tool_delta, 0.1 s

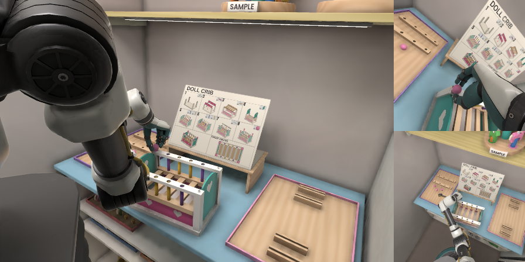R -141 423 822, 0 100 0, 57 0 82, 25, tips 12 26 123, 24 66 125, 6 66 125, -10 43 56, -22 42 51. Base. Camera 601, 1 40 92, 100 -3 0

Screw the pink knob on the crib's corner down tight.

R499500500500500442503t501499501i500501500m500503500r500498505l501498505 B500500500
